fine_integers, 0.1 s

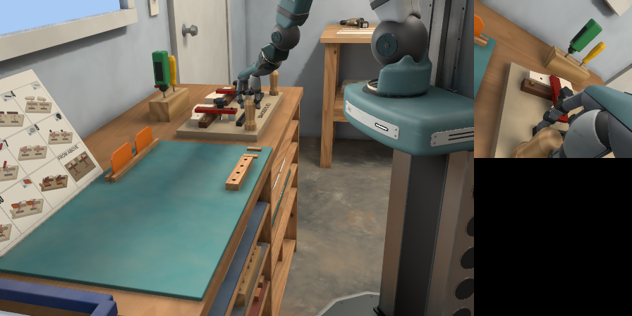R 291 -379 904, 2 -2 -100, 46 -89 3, 9, tips 1 30 125, 30 63 126, 6 45 69. Base. Camera 671 858 1284, -24 -89 -39, -96 27 -3
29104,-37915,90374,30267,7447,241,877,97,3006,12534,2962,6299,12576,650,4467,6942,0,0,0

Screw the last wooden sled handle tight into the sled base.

29094,-37942,90345,30270,7439,242,0,1497,4306,12234,2062,4999,12076,649,4468,6870,13,2,4
